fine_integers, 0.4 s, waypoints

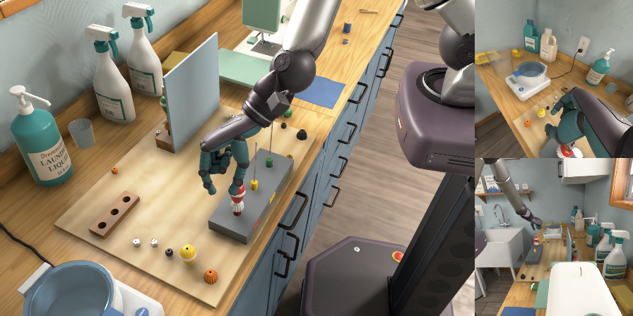R 467 308 1056, -8 44 -89, 98 18 0, 10, tips 15 29 124, 15 65 125, 7 43 70, -10 39 64, -21 39 58. Base. Camera 338 780 1608, 15 -70 -70, -98 -22 0
46679,30762,105630,-17634,-21168,-4138,984,1510,2932,12420,1526,6487,12528,672,4345,7010,-954,3931,6400,-2131,3881,5799,0,0,0

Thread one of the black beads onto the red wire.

57536,34150,93701,-14145,-24456,-2520,963,1490,2974,12417,1509,6438,12533,615,4334,7326,-954,4039,6541,-2124,3887,5901,-10,7,0
